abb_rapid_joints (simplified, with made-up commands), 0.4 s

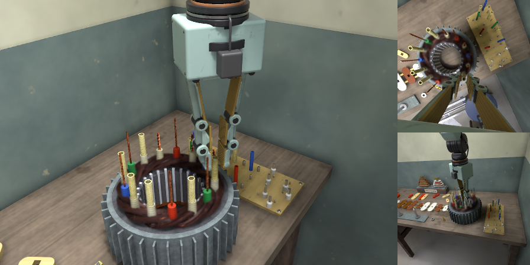R joints 7 35 108 0 37 28, 754 -83 210, 0 0 -100, -57 -82 0, 20. Torso joints 166. Camera 467 335 565, 52 -67 -52, -79 -61 -1
MoveAbsJ [6.6,35.2,108.1,0.0,36.7,28.3], v10, fine, tool0;
g_MoveTo 20.4;
Set_torso [165.7];

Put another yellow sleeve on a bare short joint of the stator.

MoveAbsJ [6.9,33.1,106.3,0.0,40.5,29.5], v100, fine, tool0;
